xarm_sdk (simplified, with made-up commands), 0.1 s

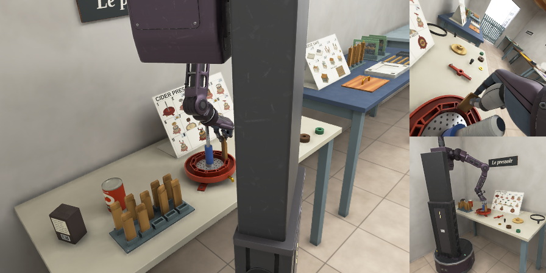R 132 -419 126, 8 -16 -98, -75 -65 4, 0, tips 13 32 105, 13 48 106, 5 36 58, -8 35 51, -18 33 47. Base. Camera -186 537 670, 33 -82 -47, -94 -34 -8
arm.set_servo_cartesian([131.7, -418.9, 126.4, 177.5, -9.8, -48.6])
arm.set_gripper_position(0)
arm.move_thumb(12.7, 32.0, 104.8)
arm.move_index(13.4, 48.3, 105.5)
arm.move_middle(5.4, 36.5, 57.9)
arm.move_ring(-8.1, 34.7, 50.9)
arm.move_little(-18.0, 33.2, 46.8)
base.move(0.0, 0.0, 0.0)

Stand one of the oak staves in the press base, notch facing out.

arm.set_servo_cartesian([132.1, -419.0, 126.2, 177.5, -9.8, -48.6])
arm.set_gripper_position(38)
arm.move_thumb(12.7, 27.0, 104.8)
arm.move_index(13.4, 53.3, 105.5)
arm.move_middle(5.3, 36.3, 58.5)
arm.move_ring(-8.2, 34.8, 50.7)
arm.move_little(-18.0, 33.2, 47.2)
base.move(0.0, 0.1, 0.0)
